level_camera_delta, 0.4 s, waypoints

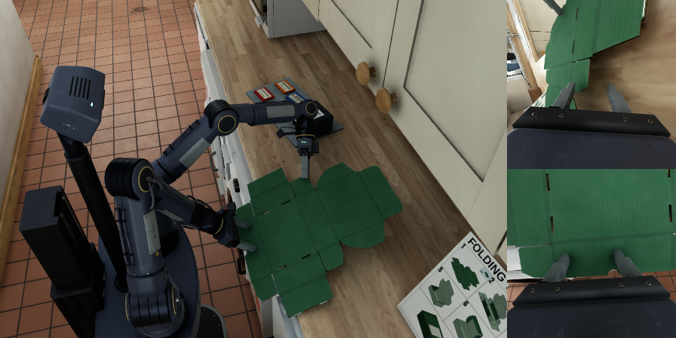R -69 1176 909, 70 70 16, 22 0 -98, 84. L 126 1104 1103, -3 65 -76, 14 76 63, 60. Base. Camera 1164, -3 69 72, 100 5 0

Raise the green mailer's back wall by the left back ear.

R500500500500500500499 L504499475492502498500 B500500500
